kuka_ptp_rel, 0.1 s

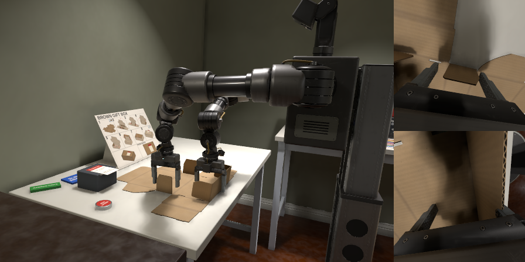R joints 83 -5 -116 89 -64 -4 95, 422 11 17, -4 0 -100, -100 2 4, 108. L joints 89 6 -121 69 -61 12 64, 575 121 47, -5 0 -100, 100 -2 -5, 95. Torso joints 757. Base. Camera 54 1060 476, 38 -91 -19, -92 -39 4

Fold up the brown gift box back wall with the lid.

R: GRIP(110.0)
